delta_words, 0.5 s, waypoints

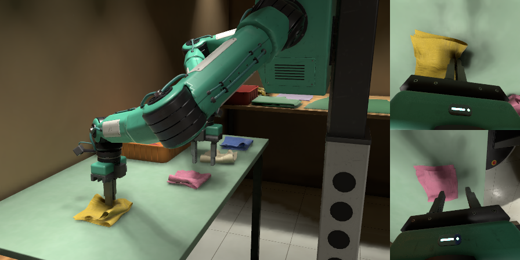R 25 411 1166, -1 100 0, 93 0 -37, 52. L -247 471 1000, -3 100 -5, 36 6 93, 4. Base. Camera 489, 0 26 97, 100 1 0

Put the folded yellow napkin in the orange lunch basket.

R right 0 L left 2 up 22 near 4 tipnear 4 tipleft 1 close 3 B500500500
